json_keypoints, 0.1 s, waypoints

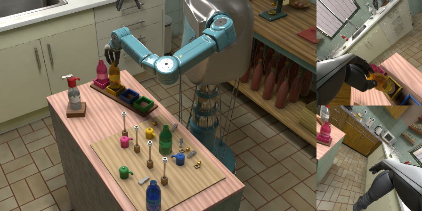R 357 -426 1124, 0 0 -100, 100 0 0, 96, tips 15 -12 123, 21 106 124, 4 106 125. L 500 29 1063, 0 1 -100, -48 88 1, 18, tips 16 -31 124, 24 -64 125, 6 -64 125. Base. Camera 609 1622 2098, -16 -76 -63, -98 20 0
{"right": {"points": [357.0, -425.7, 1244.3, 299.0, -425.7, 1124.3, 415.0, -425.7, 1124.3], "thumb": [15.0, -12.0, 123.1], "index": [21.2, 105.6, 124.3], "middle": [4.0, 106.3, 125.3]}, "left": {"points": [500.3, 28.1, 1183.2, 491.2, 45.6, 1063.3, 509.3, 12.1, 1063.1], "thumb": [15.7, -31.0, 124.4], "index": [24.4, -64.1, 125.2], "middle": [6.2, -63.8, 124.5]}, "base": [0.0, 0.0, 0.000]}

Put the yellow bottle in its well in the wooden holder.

{"right": {"points": [357.3, -425.6, 1243.9, 299.3, -425.6, 1123.9, 415.3, -425.5, 1123.9]}, "left": {"points": [500.2, 28.2, 1173.2, 494.7, 39.1, 1053.2, 505.8, 18.6, 1053.1], "thumb": [15.8, -39.1, 122.1], "index": [23.7, -59.8, 124.7], "middle": [6.1, -60.5, 123.2]}, "base": [-0.3, -0.6, -0.001]}
